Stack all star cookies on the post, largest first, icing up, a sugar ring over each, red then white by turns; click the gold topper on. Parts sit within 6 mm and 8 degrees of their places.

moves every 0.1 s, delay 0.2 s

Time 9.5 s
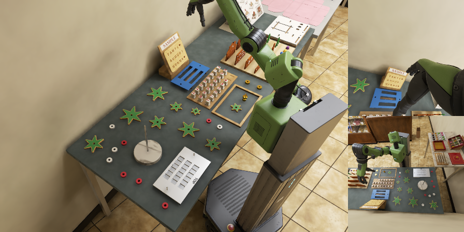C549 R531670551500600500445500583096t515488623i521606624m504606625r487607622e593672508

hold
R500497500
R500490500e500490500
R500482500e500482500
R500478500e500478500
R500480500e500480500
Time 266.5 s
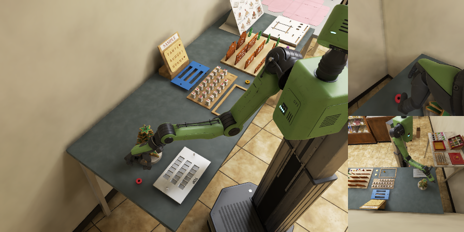C549 R466766401488590458404499526029t516517607i516577608m506544574r490541565e567728435

R500515501
R500507501
hold
hold
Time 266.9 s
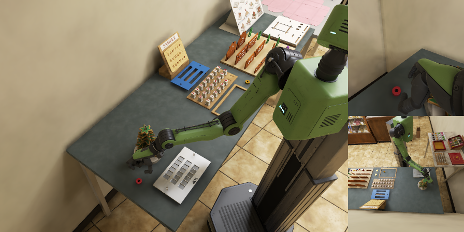C549 R467777402489590459404500527029t516517607i516577608m506544574r490541565e567728436

hold
R499503494500499500500t500501500i500499500
R497506487500497500500t500504499i500496499m500500499r500500499
R496512484500497500500t500502500i500499500m500500501r500500501
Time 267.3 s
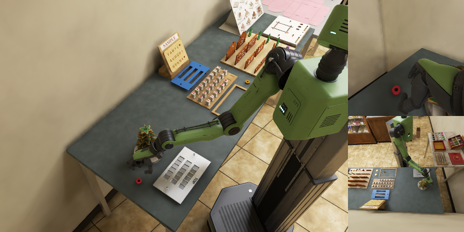C549 R467778402489590459404500527029t516517607i516577608m506544574r490541565e567728436

R497517484500497500500t500503499i500497499m500500499r500499500
R498519490500498500500t501500500i500499500m500500501r500500501
R499516496t500501500i500498500m500500499
R500512500t500499501i500500501m500500501
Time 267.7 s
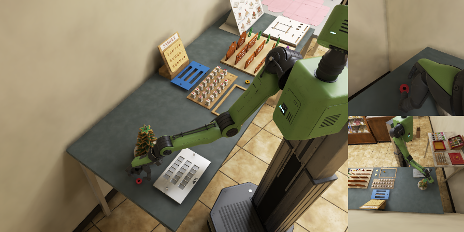C549 R465785395491590458403500522024t516520606i516574607m506544574r490540566e563726432

R500508500
hold
R500501500
hold
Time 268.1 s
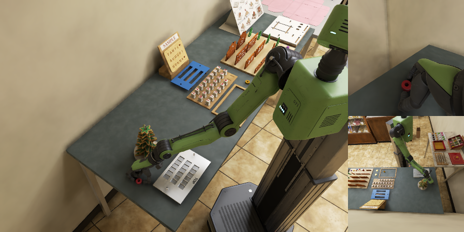C549 R465788395491590458403500522025t516519607i516574608m506544575r490541566e562725432

hold
R500502501t501508500i501491500
R500504500t501511500i501488500
Ri501488500
Rt500508500i501492500
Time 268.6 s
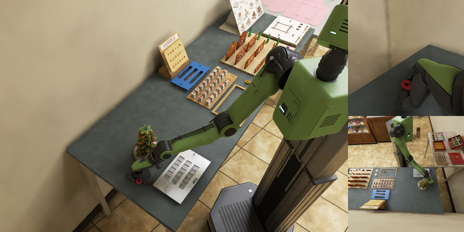C549 R465789395490590458403500522019t517522607i517570608m506544575r490541566e562725432

Rt499496499i500499498m500500499r500500499
Rt499497499i500499498m500500497r500500497
R501502500
R501496500t500501500i501497500m500500497r500500497
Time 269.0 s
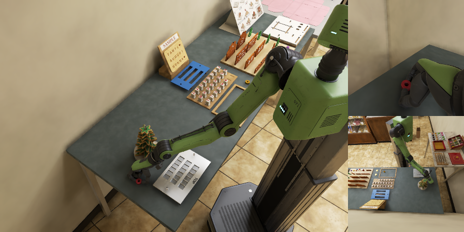C549 R465789395490590458403500522013t517526607i517564608m506544574r490541566e561725431

R500488501m500500497r500500497
R497475502m500500497
R495466505500501500500t500502499i500497499
R493457510500502500500r500501499
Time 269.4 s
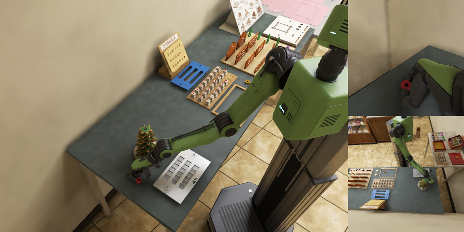C549 R465785396491590458403500522014t517525607i518564608m506544570r490541562e562725432

R492452514500504500500
R493449516500504500500
R496449516500504500500
R500449517500505500500
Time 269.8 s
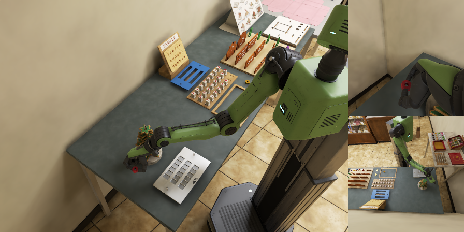C549 R462766400489590459404500527013t517526606i518563608m506544569r490541560e563726434

R503449517500505499500
R507450519500506499500
R511453522500507500500
R516458526500508500500
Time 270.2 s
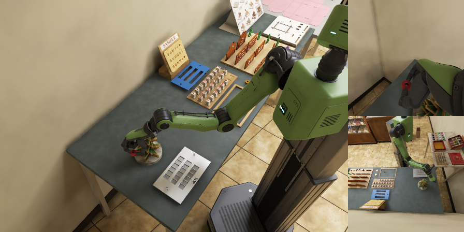C549 R462744408486590460406500534013t517526606i518563608m506544569r490542560e561725438

R519464531500510500500
R518480535500512500500
R515496537500512499500
R511505532501510499500
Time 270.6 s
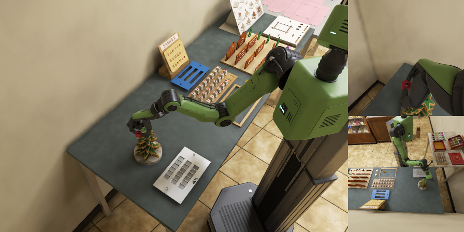C549 R469727420480590461411500546013t517526606i518563608m506544569r490542560e560725445

R507507525501508500500
R504506517500505500500
R502503510500503500500
R501501505
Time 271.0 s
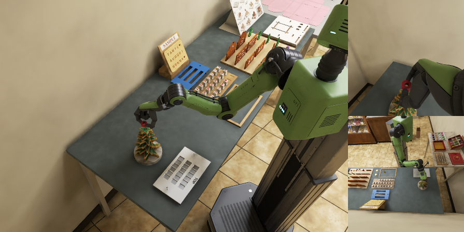C549 R473729433475590465418500558013t517526606i518563608m506544569r490542560e564726456

hold
R500500500500500500500
R500500500
hold
R500502499
R499504499
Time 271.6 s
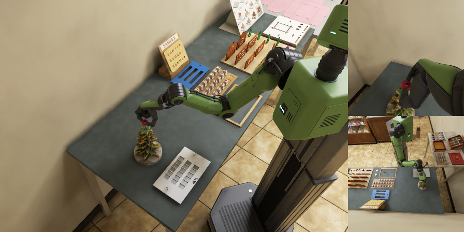C549 R473729435475590466420500560013t517526606i518563608m506544569r490542560e565726459

R499506499500499500500
R500507499
R500508500
R500510500
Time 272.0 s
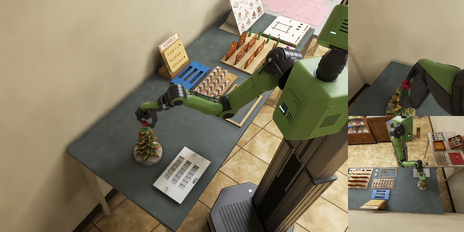C549 R473731435475590465419500559013t517526606i518563608m506544569r490542560e565727458

R500513500500499500500
R500514500
R500510500
R500506500
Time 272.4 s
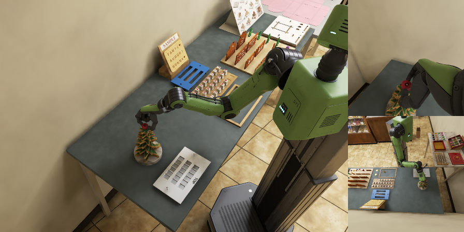C549 R473737435475590465419500558013t517526606i518563608m506544569r490542560e568728459

R500503499
hold
hold
hold
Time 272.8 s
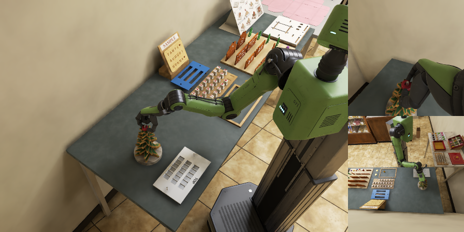C549 R473739435475590465418500558013t517526606i518563608m506544569r490542560e569728459

R500499500i500498499
Rt499500500i500499500
Rt500498500i500502500
R500499500t500497500i500503500
